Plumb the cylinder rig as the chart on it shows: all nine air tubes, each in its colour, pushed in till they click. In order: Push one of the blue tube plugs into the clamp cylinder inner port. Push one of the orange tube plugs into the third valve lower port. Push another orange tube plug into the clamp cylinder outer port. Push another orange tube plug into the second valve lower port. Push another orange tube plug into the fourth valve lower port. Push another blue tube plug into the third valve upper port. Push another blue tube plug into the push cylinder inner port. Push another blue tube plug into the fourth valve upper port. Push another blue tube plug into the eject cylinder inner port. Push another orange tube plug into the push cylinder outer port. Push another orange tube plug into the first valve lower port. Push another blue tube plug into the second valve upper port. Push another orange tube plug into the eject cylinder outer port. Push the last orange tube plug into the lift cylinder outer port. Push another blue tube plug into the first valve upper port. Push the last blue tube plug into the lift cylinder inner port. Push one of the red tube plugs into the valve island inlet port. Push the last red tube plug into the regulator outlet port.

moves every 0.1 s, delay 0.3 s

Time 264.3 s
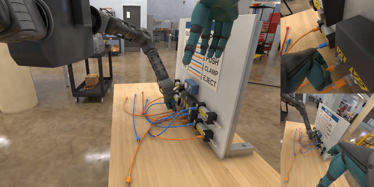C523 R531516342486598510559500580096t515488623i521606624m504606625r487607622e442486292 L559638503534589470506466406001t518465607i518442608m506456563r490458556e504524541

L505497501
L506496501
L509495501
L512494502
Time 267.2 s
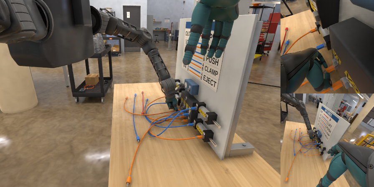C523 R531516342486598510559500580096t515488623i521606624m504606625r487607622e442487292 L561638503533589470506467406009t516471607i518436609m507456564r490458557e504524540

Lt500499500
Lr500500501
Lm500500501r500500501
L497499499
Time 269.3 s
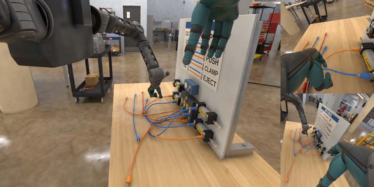C523 R531516342486598510559500580096t515488623i521606624m504606625r487607622e442486292 L532622521537593500555479419009t517470606i518436608m507457574r490460566e491515555

L492505522503483504500
L490505521502483505500
L487505521502483504500
L485506521502483504500
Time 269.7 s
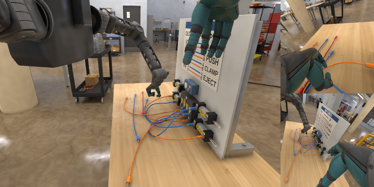C523 R531516342486598510559500580096t515488623i521606624m504606625r487607622e442486292 L528624531530594514575486436009t517470606i518436608m507457574r490460566e490515555

L484506520501483504500
L484506520501483504500
L484508520501484505500
L485510518501485504500
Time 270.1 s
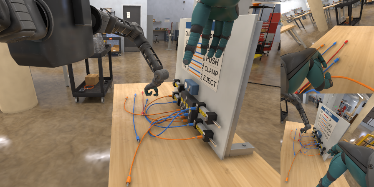C523 R532516342486598510559500580096t515488623i521606624m504606625r487607622e442486292 L522626540519595523590493456009t517470606i518436608m507457574r490460566e489516556

L489514513500489503500
L493518508500493502500
L497517503
L499513500
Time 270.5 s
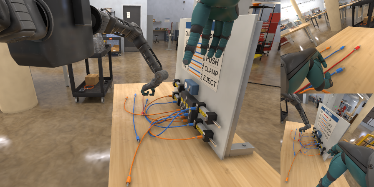C523 R532516342486598510559500580096t515488623i521606624m504606625r487607622e442486292 L515630549507596528598499480009t517470606i518436608m507457574r490460566e487517557

hold
L500502500500500500500
hold
hold
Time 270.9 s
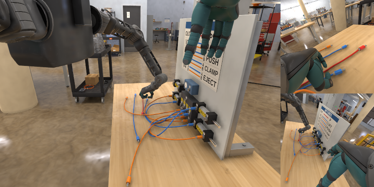C523 R532516342486598510559500580096t515488623i521606624m504606625r487607622e442486292 L513636551504596528599500486009t517470606i518436608m507457574r490460566e489520554

L501502505500501500500
L502506510500502500500
L502510513500503500500e503502497
L502512513501504499500e504504496
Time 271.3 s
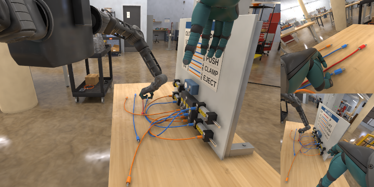C523 R532516342486598510559500580096t515488623i521606624m504606625r487607622e442486292 L513637551504596528599500486009t517470606i518436608m507457574r490460566e489521554

L502512509e504506495
L500512504e505507494
L500510501
L500506500
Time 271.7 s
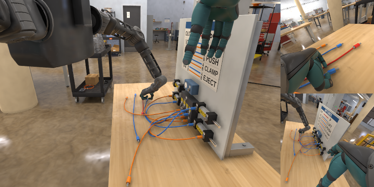C523 R532516342486598510559500580096t515488623i521606624m504606625r487607622e442486292 L514641557505596529598500481009t517470606i518436608m507457574r490460566e490522553

L500503500
hold
hold
hold
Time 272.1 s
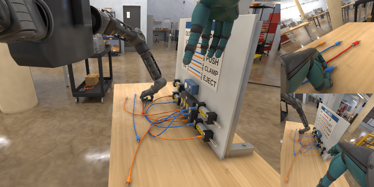C523 R532516342486598510559500580096t515488623i521606624m504606625r487607622e442486292 L514645557506596529598500481009t517470606i518436608m507457574r490460566e492525551

Lt500495500i501505500
hold
Li501505500
Lt500499500i500506500
Lt500499498i500505497m500500499r500500499
Lt501498498i501505497m500500498r500500498
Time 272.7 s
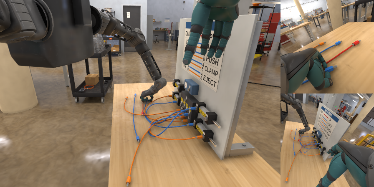C523 R532516342486598510559500580096t515488623i521606624m504606625r487607622e442486292 L514645557505596529598500481004t517467607i518438608m507457574r490460566e492525551

Lt501496498i501505497
Lm500500498r500500498
hold
Lt500495498i501505498m500500498
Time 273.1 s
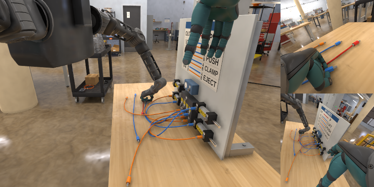C523 R532516342486598510559500580096t515488623i521606624m504606625r487607622e442486292 L514645557506596529598500481002t517467606i518441607m507457573r490460565e492525551

Li501506498r500499499
Lt500494497
Lt500493497i501507497m500500499r500500499
L500497500
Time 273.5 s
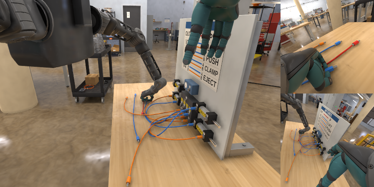C523 R532516342486598510559500580096t515488623i521606624m504606625r487607622e442486292 L514645557506596529598500481002t518466606i519442607m507457571r490460563e492525551

L499493500t501491496i502508496r500500499
L497487496500501500500i502509495m500499499
L493482491500504499500t501490495i502510495r500499499
L486483481500508498500m500500498r500499498
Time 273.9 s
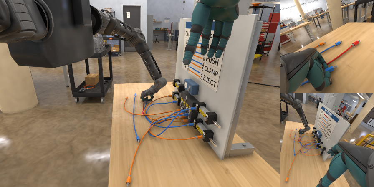C523 R532516342486598510559500580096t515488623i521606624m504606625r487607622e442486292 L514644557506596529598500481001t518466606i518442608m507457570r490459562e492524551

L477488471500511497500t500489494i501511494m500500497r500500497
L472493462500513496500t501489494r500500497
L469495459500515496500m500500497r500499497
L469496458499516496500t501487493i503512492
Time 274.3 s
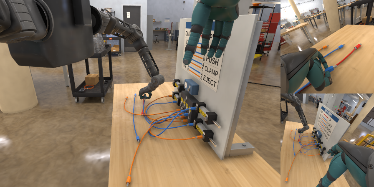C523 R532516342486598510559500580096t515488623i521606624m504606625r487607622e442486292 L509637551510595528596498473001t518466606i519442608m507456568r490458560e488519555

L472496457499516496500t501486493i503513492m500499498
L479496455499516496500t501486492
L487496452498516496500t501485492i503514491e517514484
L496496450498516496500i503515491m500500501r500500501
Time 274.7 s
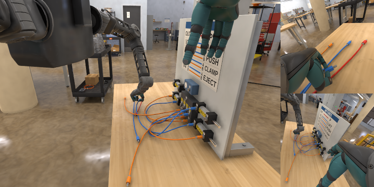C523 R531516342486598510559500580096t515488623i521606624m504606625r487607622e442486292 L497635533522595524587492452001t518466606i518442608m507456564r490457557e486519557

L503495449498516496500t501484491i503515490
L509495452498515496500i503516490
L514494458497515496500i502515490
L525490468497516496500t501486493i502513492m500500499r500500499
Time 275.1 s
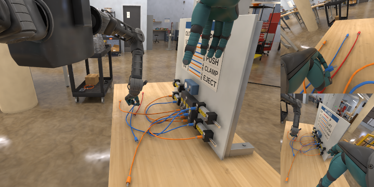C523 R532516342486598510559500580096t515488623i521606624m504606625r487607622e442487292 L494633512533593515572485432002t518466607i519442608m507455564r490457557e492525551

L535487480497516496500t501490494i502511493m500500498r500499498
L544485490497515496500t501489494e508484500
L548484495497515497500
L550486496496515497500t501489494
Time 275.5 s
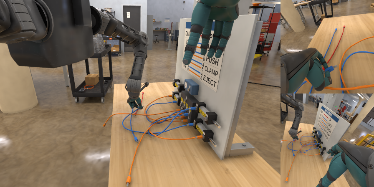C523 R531516342486598510559500580096t515488623i521606624m504606625r487607622e442487292 L502630495541591502553479418002t518466607i519442608m507455564r490457557e500530542

L550491496496515497500
L549497496496515497500
L548502497496514497500
L544506498497511498500t502487493i499512493e506495495
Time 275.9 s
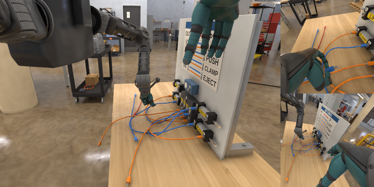C523 R532516342486598510559500580096t515488623i521606624m504606625r487607622e442487292 L523623492543589488533472410002t518466607i522443608m507455563r490456556e502523543

L539508499498508498500t502485491i499514491e508497492
L533509501498505499500t503482489i498516489
L527510503t504480488i498517488
L520508503500500500500t504480487i502519487
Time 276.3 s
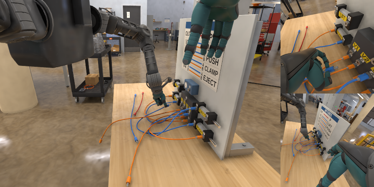C523 R531516342486598510559500580096t515488623i521606624m504606625r487607622e442486292 L543625490543587476514468406002t517466607i525443608m507455563r490456556e504519542

L513505501t503482489i503517488
L506503501t502486492i503513492m500499499r499500499
L502501501t502489494i502510494
hold
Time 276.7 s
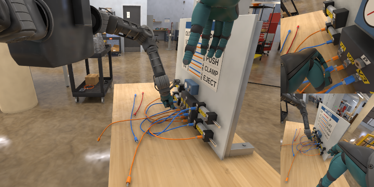C523 R532516342486598510559500580096t515488623i521606624m504606625r487607622e442486292 L554628491542587474511467406002t518466607i518442608m507455563r490456556e506520539

hold
Lm500501501r500500501
hold
hold
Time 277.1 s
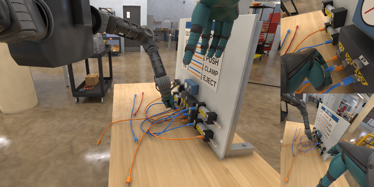C523 R532516342486598510559500580096t515488623i521606624m504606625r487607622e442486292 L555629491543587474511467406002t518466607i518442608m507454562r489456555e507520538

hold
hold
hold
hold
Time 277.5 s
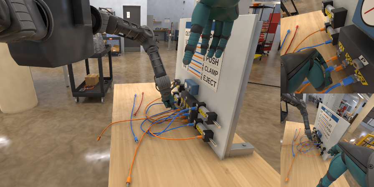C523 R532516342486598510559500580096t515488623i521606624m504606625r487607622e442486292 L555629491543587474511467406002t518466606i518442608m507455563r489456556e507520538

hold
hold
hold
hold
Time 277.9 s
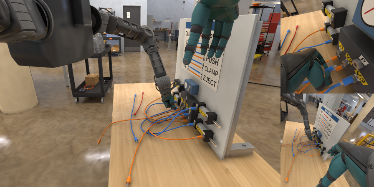C523 R532516342486598510559500580096t515488623i521606624m504606625r487607622e442486292 L555629491543587474511467406002t518466606i518442608m507455563r489456556e507520538

hold
Lt500489495
hold
hold
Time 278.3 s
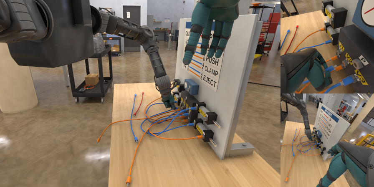C523 R532516342486598510559500580096t515488623i521606624m504606625r487607622e442486292 L555629491543587474511467406002t518466606i518442608m507455563r489456556e507520538

hold
hold
hold
hold
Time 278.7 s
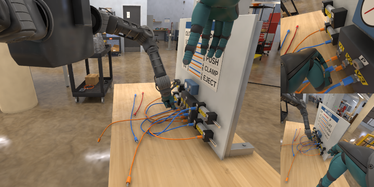C523 R532516342486598510559500580096t515488623i521606624m504606625r487607622e442486292 L555629491543587474511467406002t518466607i518442608m507455563r489456556e507520538

hold
hold
hold
hold
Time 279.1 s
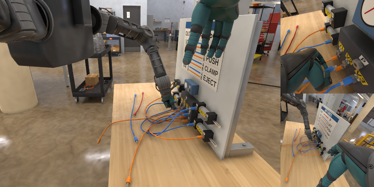C523 R532516342486598510559500580096t515488623i521606624m504606625r487607622e442486292 L555629491543587474511467406002t518466607i518442608m507455563r489456556e507520538

hold
hold
hold
hold
